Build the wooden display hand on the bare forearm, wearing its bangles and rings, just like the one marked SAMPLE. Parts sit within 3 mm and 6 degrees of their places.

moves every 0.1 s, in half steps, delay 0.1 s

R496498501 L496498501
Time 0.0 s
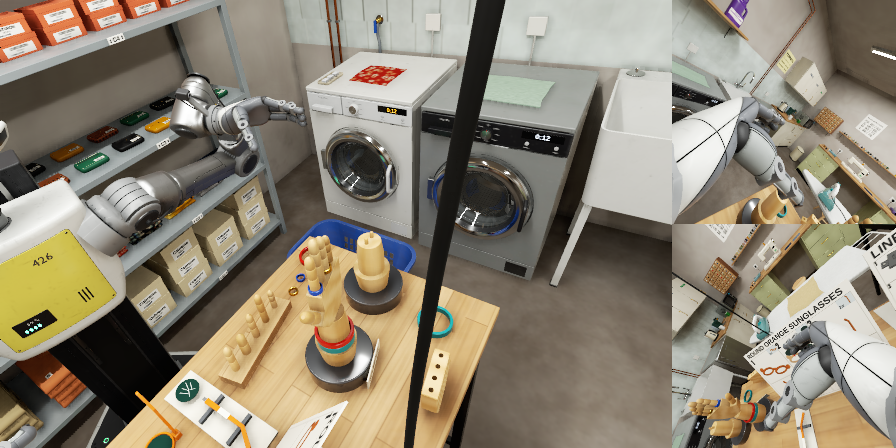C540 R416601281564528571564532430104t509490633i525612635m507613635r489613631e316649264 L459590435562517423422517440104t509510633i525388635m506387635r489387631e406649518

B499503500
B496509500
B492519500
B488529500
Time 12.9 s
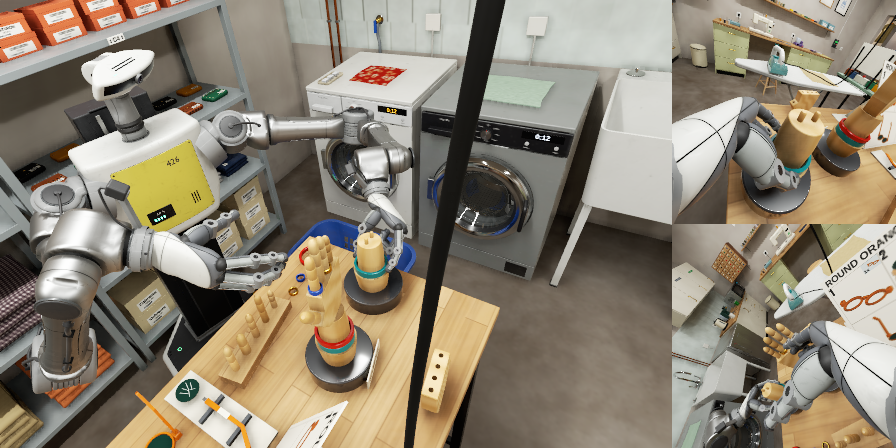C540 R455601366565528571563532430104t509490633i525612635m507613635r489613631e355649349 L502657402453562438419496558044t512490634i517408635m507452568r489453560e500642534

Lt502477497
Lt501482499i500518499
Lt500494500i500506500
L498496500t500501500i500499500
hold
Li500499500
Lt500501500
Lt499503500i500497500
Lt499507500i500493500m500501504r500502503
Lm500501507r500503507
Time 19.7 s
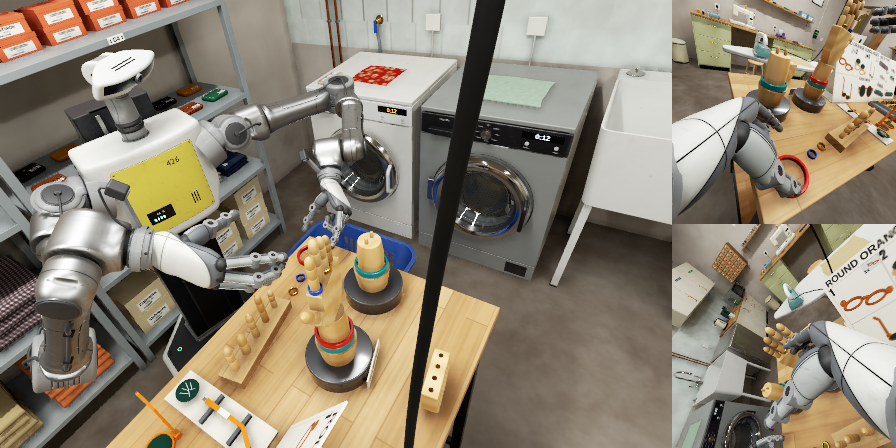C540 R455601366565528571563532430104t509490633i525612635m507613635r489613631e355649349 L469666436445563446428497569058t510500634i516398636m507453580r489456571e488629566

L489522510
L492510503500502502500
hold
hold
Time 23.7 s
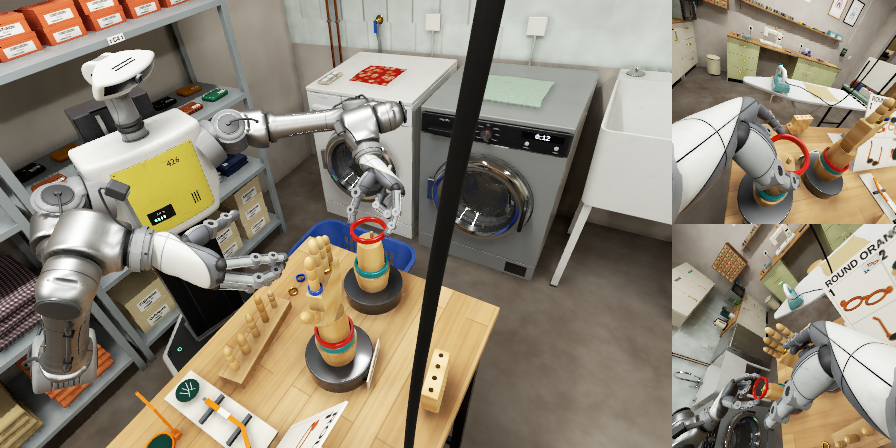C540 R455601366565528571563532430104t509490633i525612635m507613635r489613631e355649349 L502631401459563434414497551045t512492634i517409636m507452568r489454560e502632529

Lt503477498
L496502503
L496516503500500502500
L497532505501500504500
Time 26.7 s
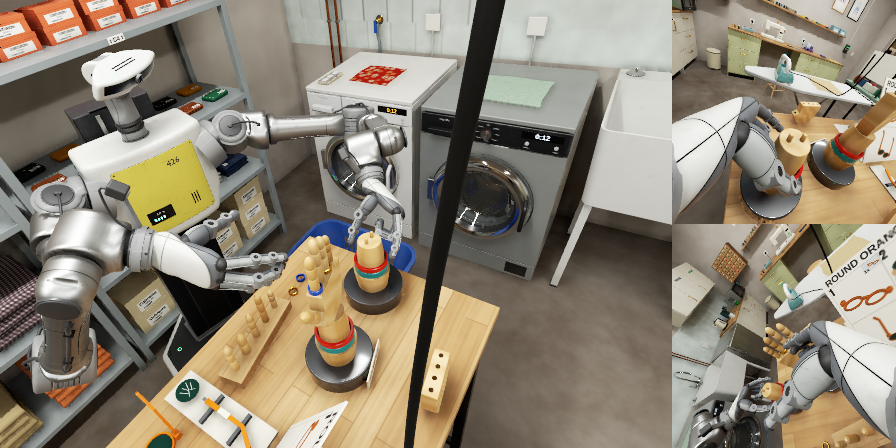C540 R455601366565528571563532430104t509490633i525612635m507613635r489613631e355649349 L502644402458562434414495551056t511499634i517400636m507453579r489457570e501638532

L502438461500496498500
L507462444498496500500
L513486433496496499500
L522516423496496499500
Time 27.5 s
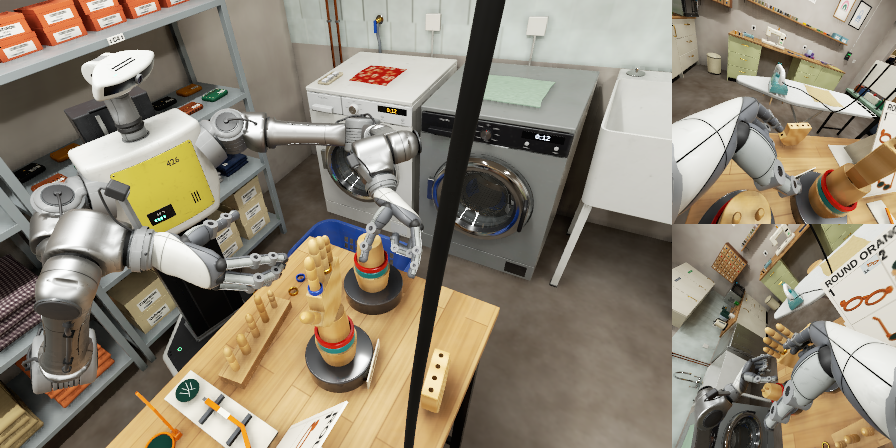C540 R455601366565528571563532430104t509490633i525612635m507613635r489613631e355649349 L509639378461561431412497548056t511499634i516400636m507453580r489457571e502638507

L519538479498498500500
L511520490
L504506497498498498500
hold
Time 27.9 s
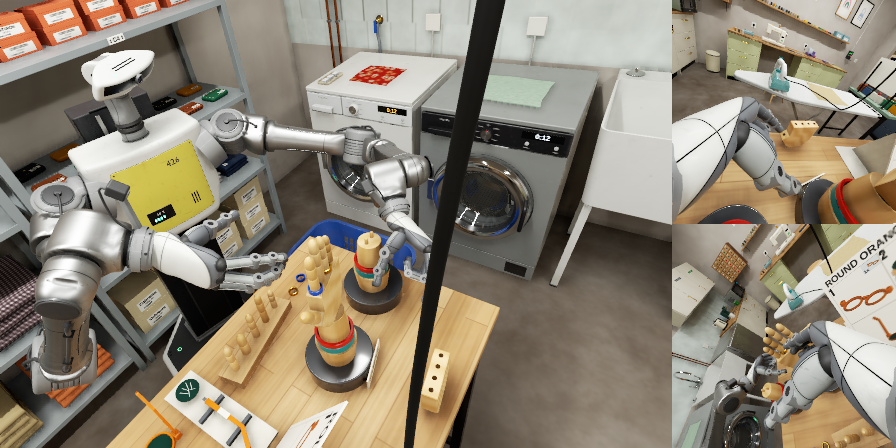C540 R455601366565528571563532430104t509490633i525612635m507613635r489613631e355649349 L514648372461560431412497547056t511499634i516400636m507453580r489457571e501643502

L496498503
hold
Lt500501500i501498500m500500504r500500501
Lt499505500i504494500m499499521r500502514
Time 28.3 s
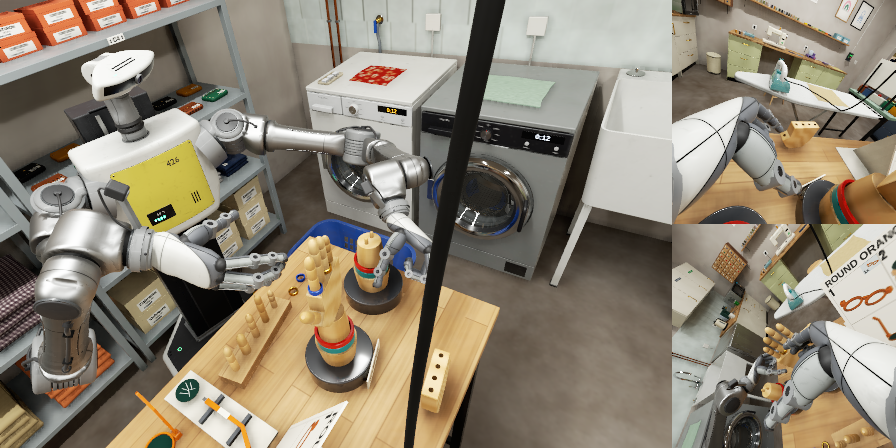C540 R455601366565528571563532430104t509490633i525612635m507613635r489613631e355649349 L514648372462560430412498547056t511499634i516400636m507453580r489457571e501643503

Lt499509500i507490500m498477545r498489542
Lt499509499i507491499m499442548r497458557
Lt499506499i505495499m501439531r498432543
Lr500442517
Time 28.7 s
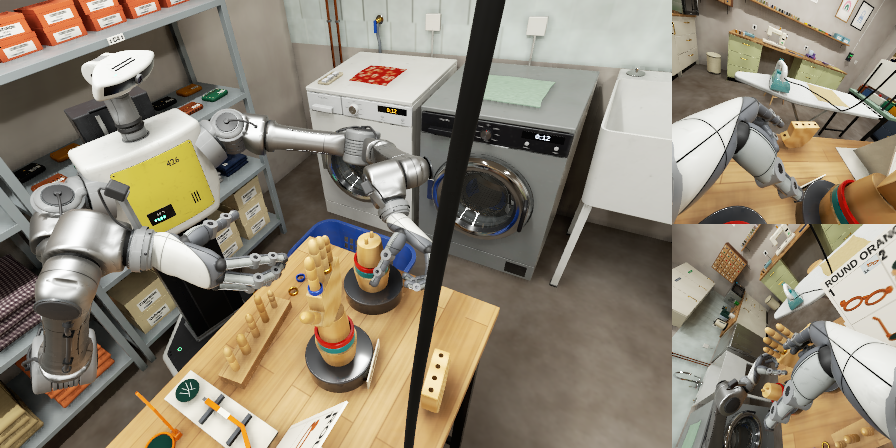C540 R455601366565528571563532430104t509490633i525612635m507613635r489613631e355649349 L514648372462560430412498547081t509507634i522390635m505431626r487446615e501643503

Li501499500m501483500r502470500
Lr502490498
L500498498t501497501i500504501m500502500r501500499
L505500483500498500500t501493501i500508501m500508500r500505500
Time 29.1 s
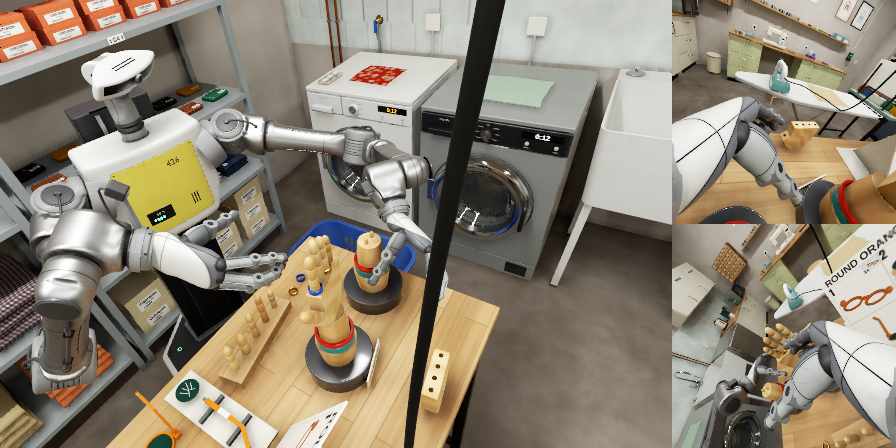C540 R455601366565528571563532430104t509490633i525612635m507613635r489613631e355649349 L514648372462560430412498547104t509510633i525387635m506388635r488389632e501643503

L514502463498498500500t502490501i500511500m500511500r500509500
L521504442498496498500t502489500i500510500m500511500r500510500
L529508428498496498500t502491500i500510500m500511500r500511500
L530510420496496499500t501491500i500510500m500511500r500511500
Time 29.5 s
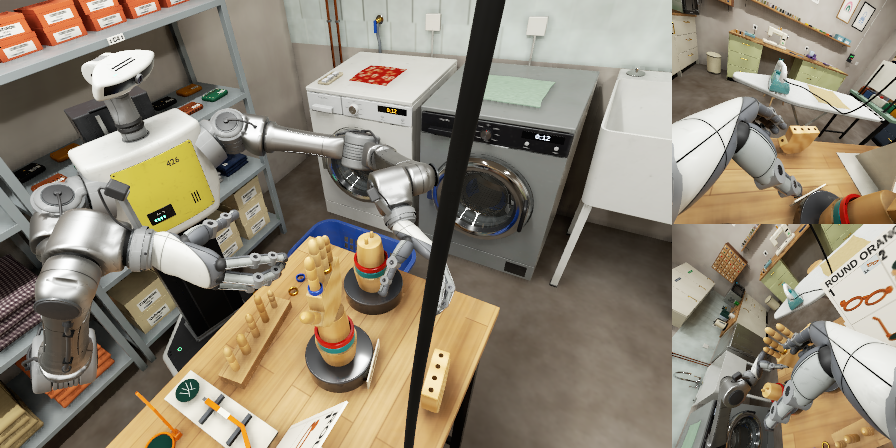C540 R455601366565528571563532429104t509490633i525612635m507613635r489613631e355649349 L517649365462559429411498546084t510500634i525400636m506399635r488397631e500643495

L530512420496496499500t502491500i500510500m500511500r500511500
L525512431t502490500i500510500m500511500r500511500
L519510444498496498500t502491500i500510500m500506500r500511500
L512508460t501491500i500505500m500505500r500505500
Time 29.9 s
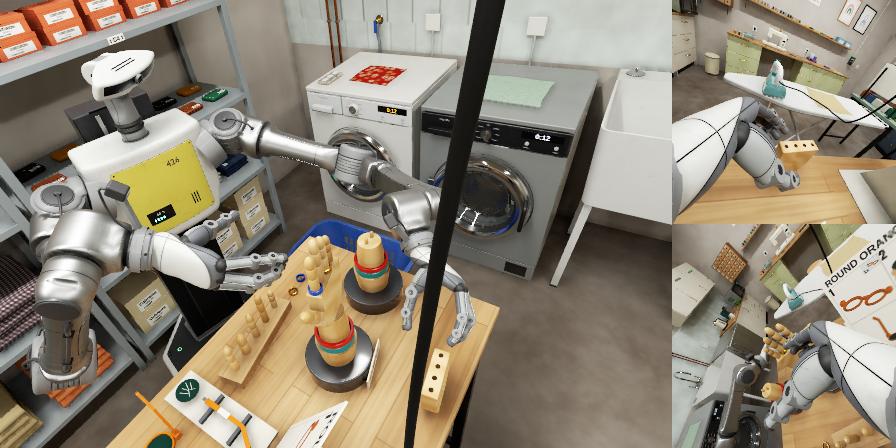C540 R455601365565528571563532430104t509490633i525612635m507613635r489613631e355649349 L524651349463558428411499545059t512488634i525412636m506413635r489412631e495643478

L504506475498496498500t500497500i500504500m500504500r500504500
L500502490t500497500
Li500503500m500501500
Lt501491499i500506499m500503500
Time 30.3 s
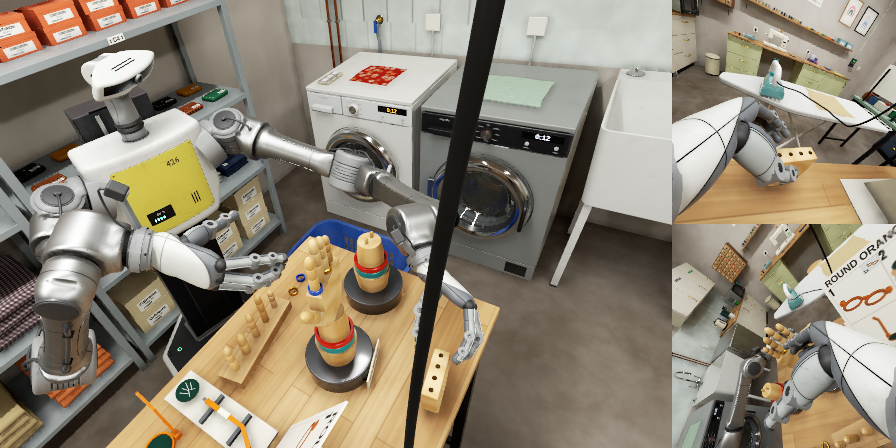C540 R455601366565528571563532430104t509490633i525612635m507613635r489613631e355649349 L526653342464558426410500543046t513481634i525419636m506419635r489418631e492642471

Lt500499500i500500499m500501500
L498500500i500498500
L497510494m500499500
L494520487
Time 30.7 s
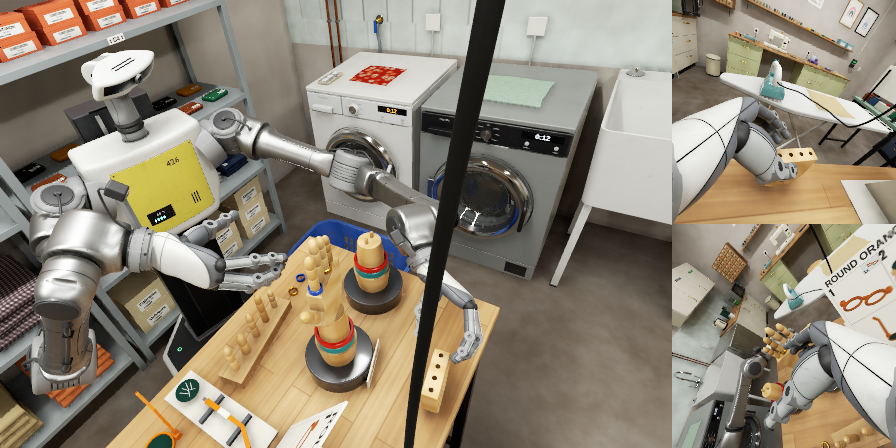C540 R455601366565528571563532430104t509490633i525612635m507613635r489613631e355649349 L526653342465558426410500543041t514478634i525421635m506420635r489419631e492642471

L491526483
L489526482
L489526484500498498500
L490524485t500497500i500502500m500502500r500502500
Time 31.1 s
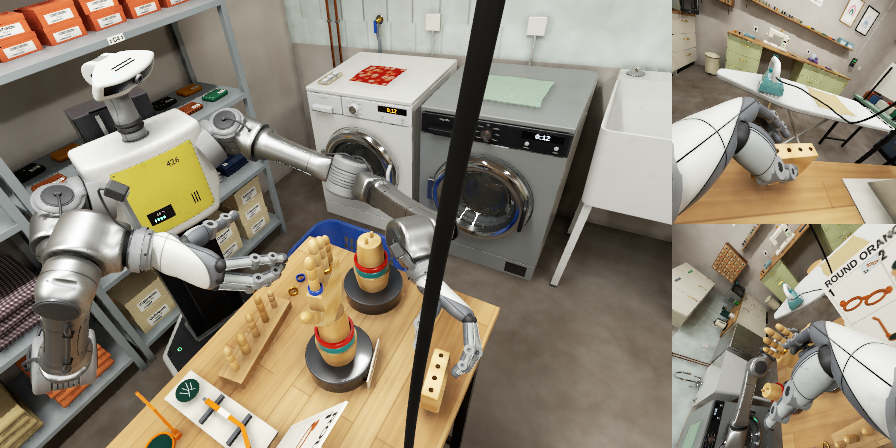C540 R455601365565528571563532430104t509490633i525612635m507613635r489613631e355649349 L525658338465558426410500543044t514479634i525419636m506420635r489419631e490644468

L490516489t501494500i500506500m500505500r500505500
L493510495t501491500i500509500m500509500r500508500
Lt502490500i500510500m500510500r500510500
Lt501496500i500506500m500505500r500505500
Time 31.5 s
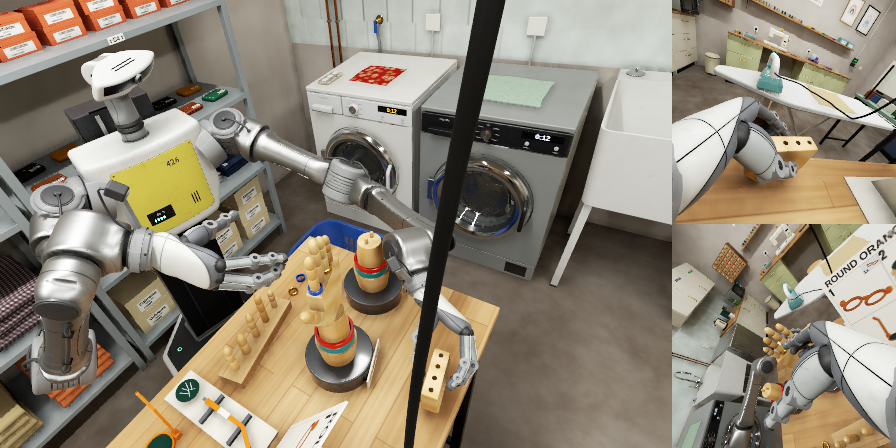C540 R455601365565528571563532430104t509490633i525612635m507613635r489613631e355649349 L524663336466558426409501542033t515474634i525425636m506425635r489424631e488646465

Lt501496500i500506500m500505500r500505500
Lt501492498i500504499m500502499r500506500
Lt502476492i499512496m500506497
Lt505462483i498519492m500510495r500506498
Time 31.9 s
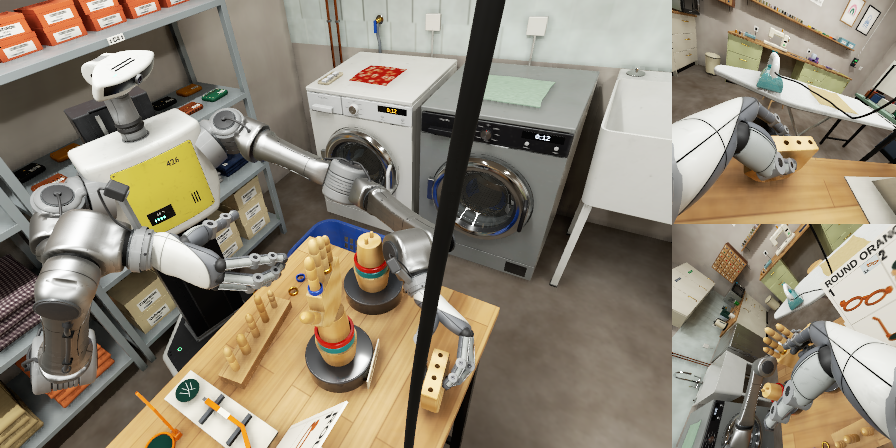C540 R455601366565528571563532430104t509490633i525612635m507613635r489613631e355649349 L524663336466558426409501542024t515471635i525431636m506430636r489431632e488646465

Lt505462483i497520492r500507497
Lt505460482i497523491m500512495r500508497
Lt505461482i497524491m499513495r500507497
Lt504462483i498523491
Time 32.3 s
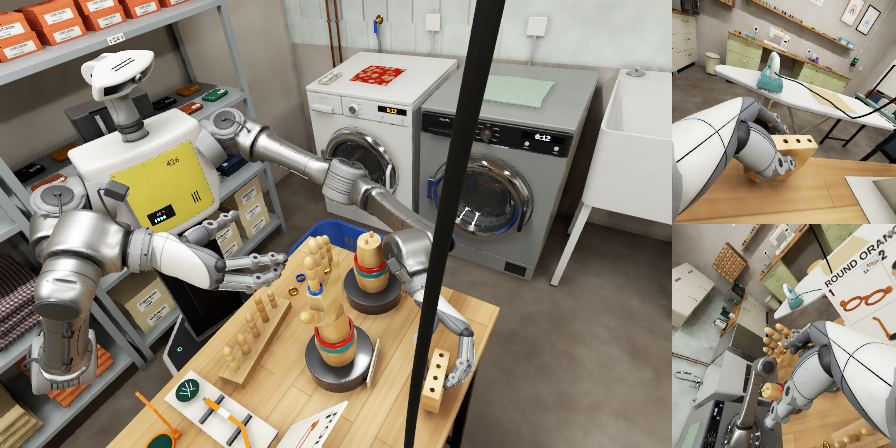C540 R455601365565528571563532430104t509490633i525612635m507613635r489613631e355649349 L524663336466558426409501542021t516468634i524431635m507431635r488431632e488646465

L494496503t504464484i497521492m499511496r500506498
Lt503466486i497520493m500510497r500505498
L497496505t503469488i498518494m500509497
Lt503471489i499518494r501504499
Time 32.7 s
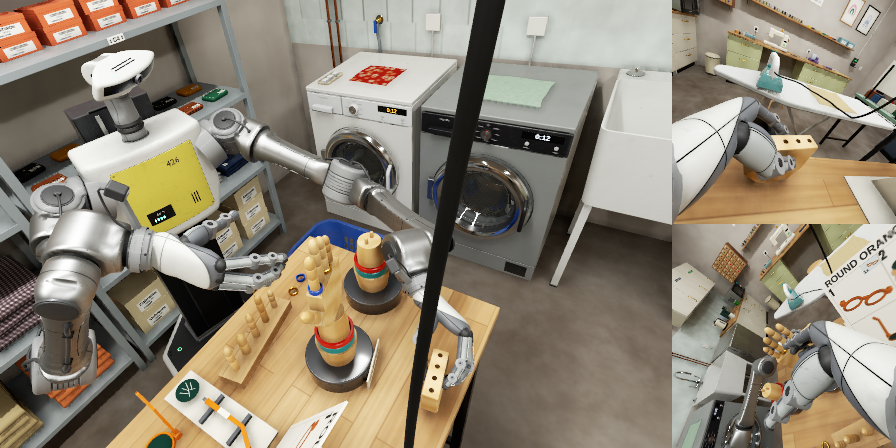C540 R455601366565528571563532430104t509490633i525612635m507613635r489613631e355649349 L524663336466558426409501542021t516468634i524431635m506431635r488432631e488646465

Lt502472490i499517494m500508497
Lt502474491i498516495
L496490503t502475491i498515495
L496480503t502476491i498514495m500507497
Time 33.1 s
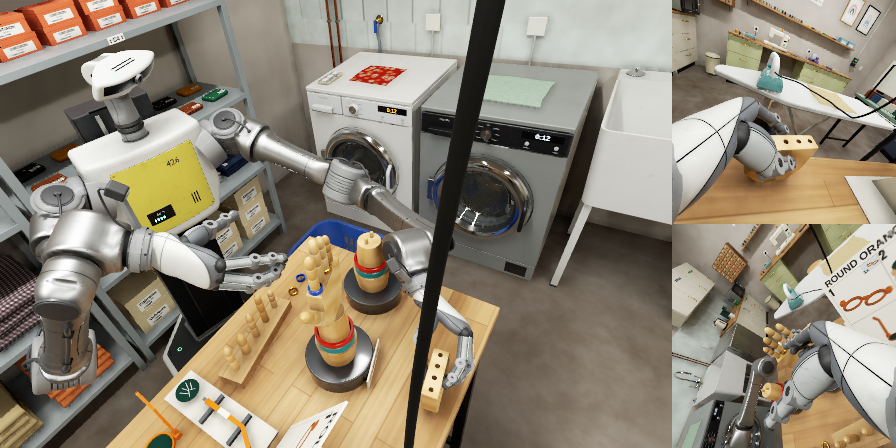C540 R455601365565528571563532430104t509490633i525612635m507613635r489613631e355649349 L524663336466558426409501542021t515468634i525431636m506431635r489431632e488646465

L495472509t502476491
L493470519t502473490i498515495m500508497
L491462532500502500500t503468488i498517494m500509497r500505498
L491450544t504465486i497519493e518496536
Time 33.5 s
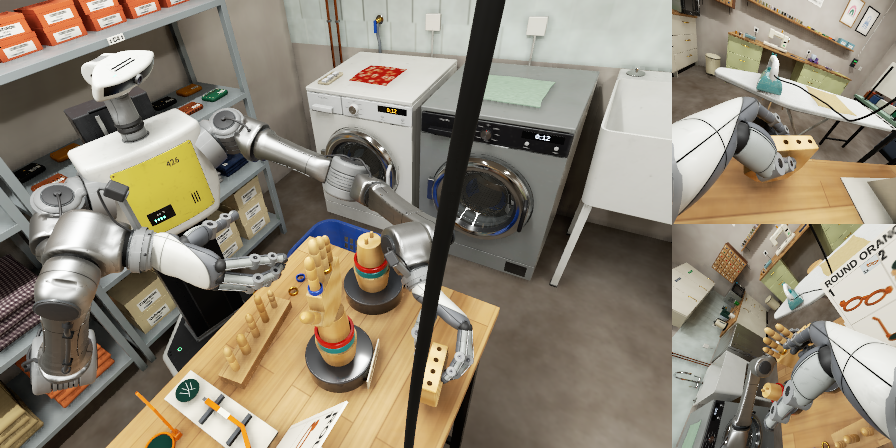C540 R455601365565528571563532430104t509490633i525612635m507613635r489613631e355649349 L523659337466558426409501542021t515469634i525432635m507431635r489431632e490644467

L489438557500504500500t504465486
L489428567500506500500t504466486
L487420571500506500500t503467486
L488418573500508502500t503467487i498518493
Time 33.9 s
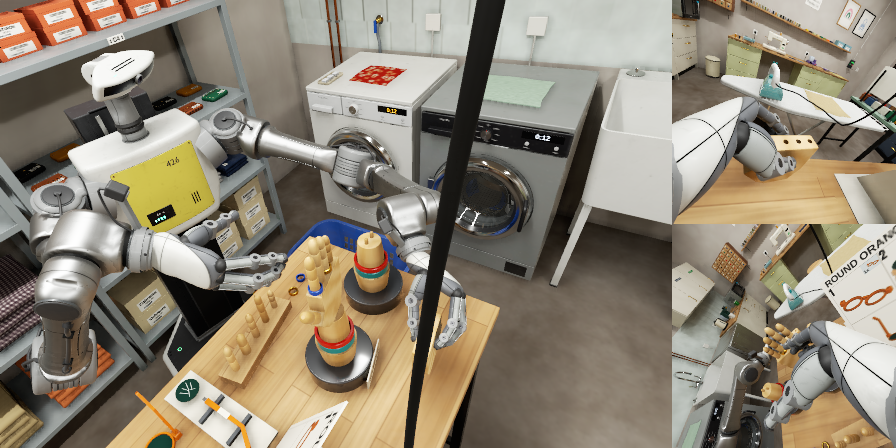C540 R455601366565528571564532430104t509490633i525612635m507613635r489613631e355649349 L521647348465558426410501544021t515469634i524431635m507431635r489431631e495641478

L484422576500508502500t503468488
L483426580500508500500t503469488i499518494
L477434583500508500500t503469488i499517494
L467442586500510500500t503470488r500504499
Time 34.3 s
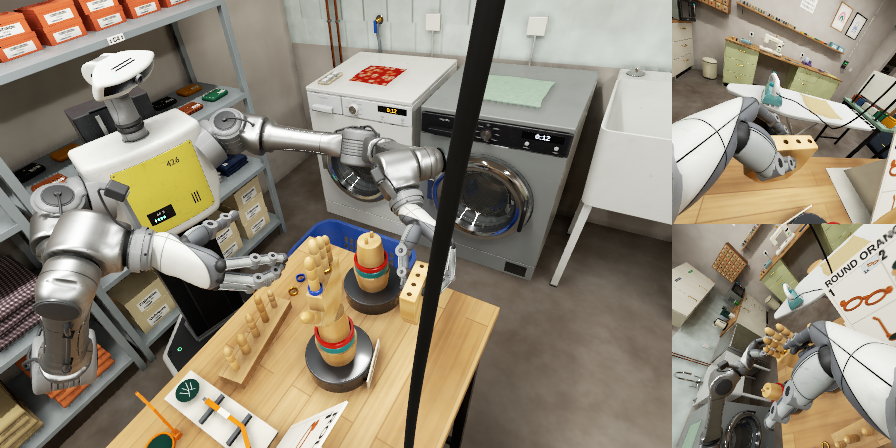C540 R455601366565528571564532430104t509490633i525612635m507613635r489613631e355649349 L519632363462558428412501547021t515469634i524431635m507431635r489431631e500636492

L462452589t503471489i498516494m499508497
L458460590502506500500t503471490
L456464588502508502500t503472490i498516495
L455470584t503472490
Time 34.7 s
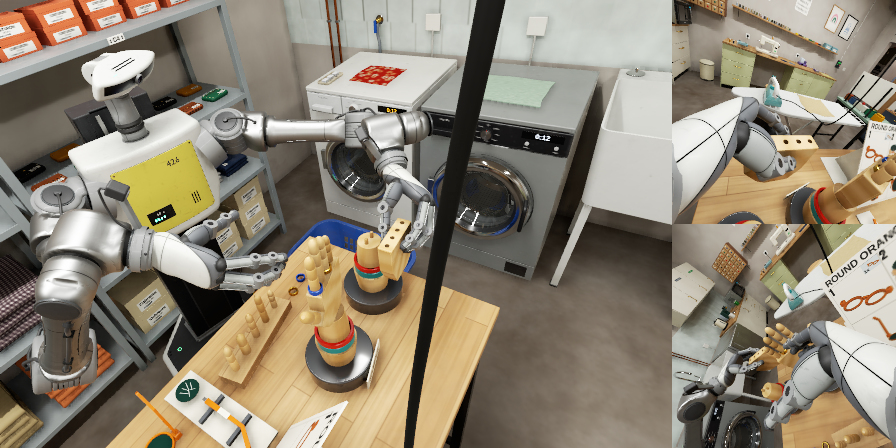C540 R455601366565528571564532430104t509490633i525612635m507613635r489613631e355649349 L512622382459558429414501551021t515469634i525431635m507431635r489431631e503632509

L460476575500506500500t503471490i498515495
L465484560t503472490e496500551
L475488545t503472490e497506531
L482494529t502473490e497504521
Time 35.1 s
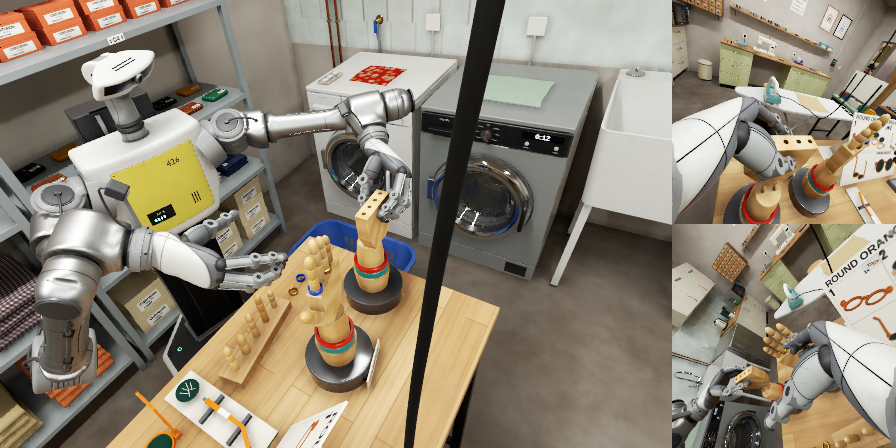C540 R455601366565528571564532430104t509490633i525612635m507613635r489613631e355649349 L504618397457558431415501553021t515469634i525431636m506431635r489431631e503629524

L488498516t502473490
Lt502472490
L494498503t503472490
Lt503471490
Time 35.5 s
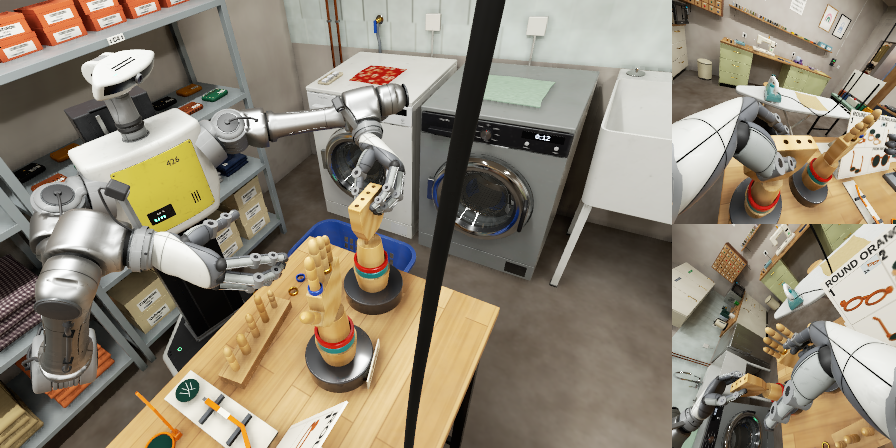C540 R455601366565528571563532430104t509490633i525612635m507613635r489613631e355649349 L502617401456558431416501554021t515469634i525431636m506431635r489431631e502629527

Lt503472490
Lt503472490
Lt503472490
Lt503472490
L498498498t503472490
Lt503472490
Lt503472490
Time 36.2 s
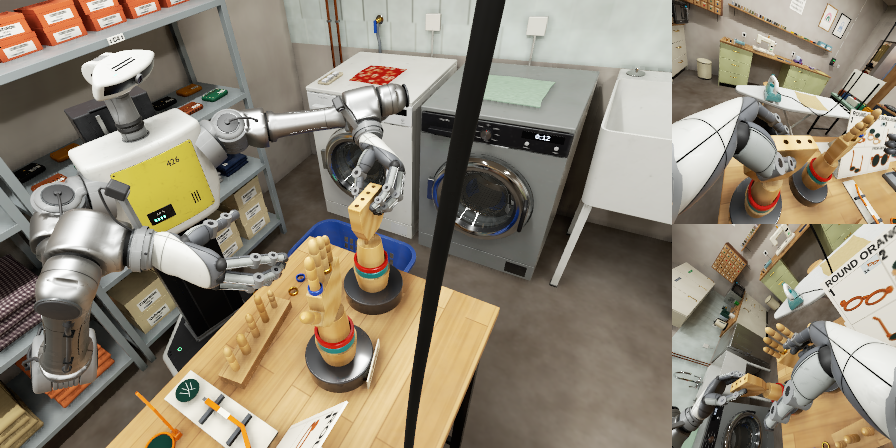C540 R455601366565528571563532430104t509490633i525612635m507613635r489613631e355649349 L502617401456558431416501554021t515469634i525431636m506431635r489431631e502629527

Lt503472490
Lt503472490
L496500501500502500500t503472490
L496502501498504500500t503472490
L496506499t503472490
L496508501t503472490
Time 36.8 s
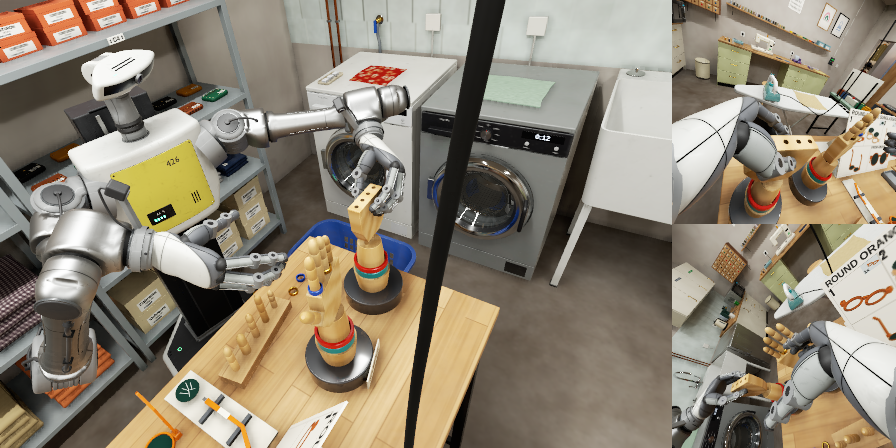C540 R455601366565528571563532430104t509490633i525612635m507613635r489613631e355649349 L501618401455557432417501555021t515469634i525431636m506431635r489431631e502630527

L496508501t503472490
L496506501t503472490
L496506501t503472490r500505498
L496508501t503472490
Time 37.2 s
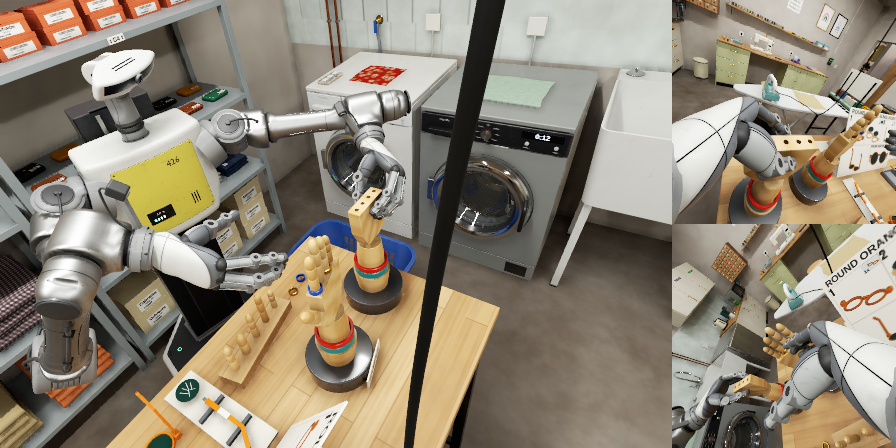C540 R455601366565528571563532430104t509490633i525612635m507613635r489613631e355649349 L502620401455557431417501556021t515469634i525431635m506431635r489431631e502631528

L496508501t503472490
L496506501t503472490
L496502501t503472490r500504499
Lt503472490
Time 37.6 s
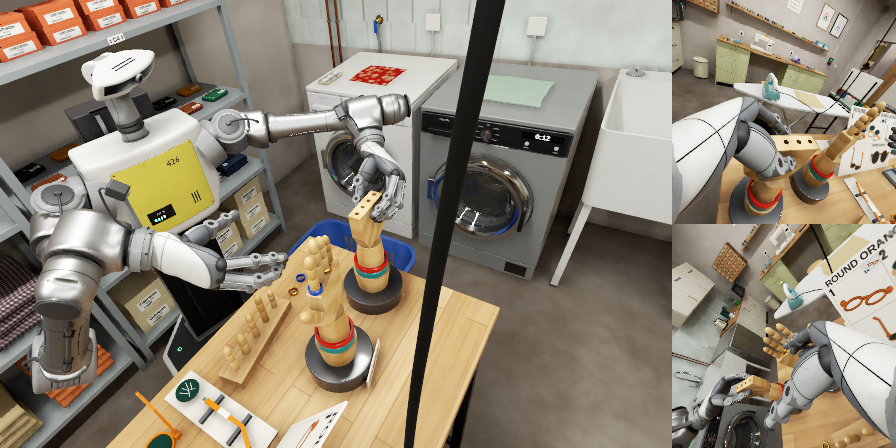C540 R455601366565528571563532430104t509490633i525612635m507613635r489613631e355649349 L502622401455557431417501556021t515469634i525431635m506431635r489431631e502632528

Lt503472490
Lt503472490i497516494
L496500501t502478493i498512496m500506498r500504499
L496498501t501493498i500504499m500502499r500501500
Lt500501500i501500500m500499500r500499500
Li500499500
Li500499500m500499500r500499500
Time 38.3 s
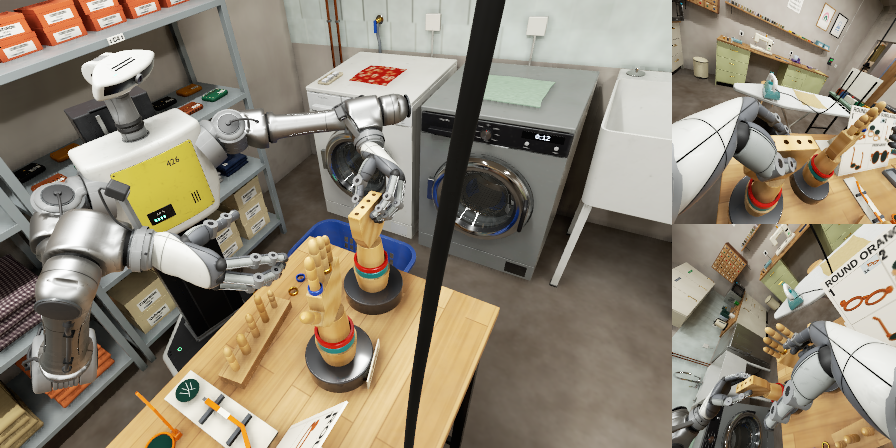C540 R455601366565528571563532430104t509490633i525612635m507613635r489613631e355649349 L501622401455557432417501556024t515471634i526430636m507430635r489430632e502632528

Lt500501500i500499500m500499500r500499500
Lt500502500i500497500m500497500r500497500
Lt499506500i500493500m500493500r500493500
Lt499507500i500492500m500493500r500492500
Lt499505500i500495500
